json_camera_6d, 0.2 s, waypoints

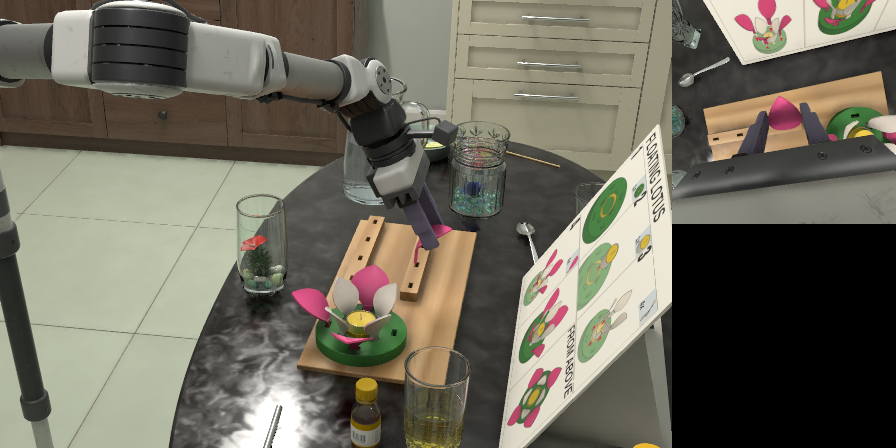R 131 9 1292, 44 83 35, -22 47 -85, 44. Camera 742, 0 -88 -48
{"arm": {"position": [0.131, 0.009, 1.292], "rotation": [0.871, -0.303, -0.387, -0.215, 0.473, -0.854], "gripper": 0.044}}

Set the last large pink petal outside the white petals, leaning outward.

{"arm": {"position": [0.119, 0.038, 1.239], "rotation": [0.867, -0.310, -0.391, -0.216, 0.474, -0.854], "gripper": 0.042}}
